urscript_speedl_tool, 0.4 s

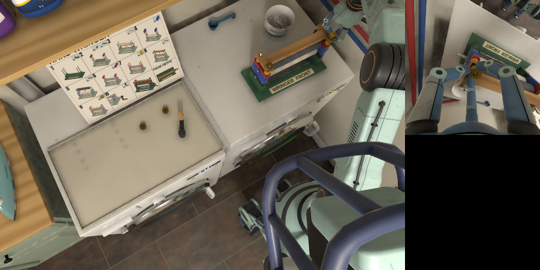R 463 924 650, 0 100 1, -92 0 -40, 17, tips 0 -13 144, 18 5 145, -16 6 145. Base. Camera 1125, 0 96 29, 100 0 0

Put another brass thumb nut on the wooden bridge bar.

speedl(in_tool([0.001, 0.000, 0.001, 0.00, 0.00, 2.08]), a=5)
rq_move(252)
set_thumb([0.000, 0.000, 0.000])
set_index([-0.001, 0.004, 0.001])
set_middle([0.001, -0.003, 0.000])
set_base([0.000, 0.000, 0.000])
